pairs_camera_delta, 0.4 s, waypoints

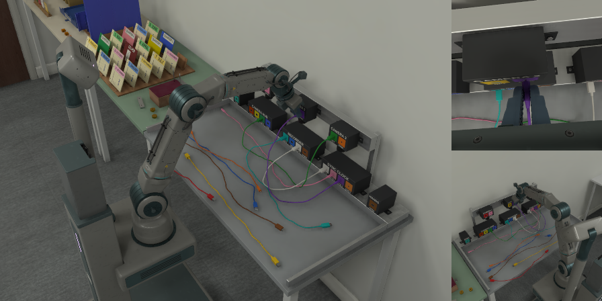R 272 -142 1878, 43 52 74, 54 51 -67, 9. Base. Camera 1279, -2 -79 -62

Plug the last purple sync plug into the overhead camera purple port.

position x=+8 y=-1 z=+4 rotation rx=+0.6 ry=+0.4 rz=-0.6 grip=-9 | base forward=+1 left=+0 turn_left=+0.0
